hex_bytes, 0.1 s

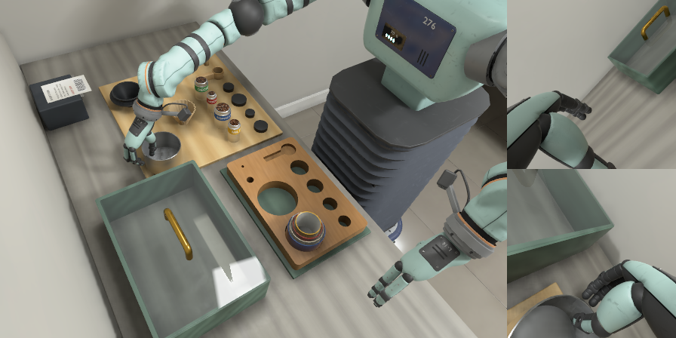R -208 700 561, 8 99 9, -68 12 -72, 20, tips 13 23 105, 18 56 105, 3 56 106. L 266 529 206, 0 100 0, 85 0 53, 81, tips 13 10 103, 18 -89 104, 3 -89 105. Base. Camera 1529, 6 79 61, 100 -8 0

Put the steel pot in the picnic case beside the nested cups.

802801804800800800BF4800800800800800800800800800800800800800800800000800800800800800800800800800800800800
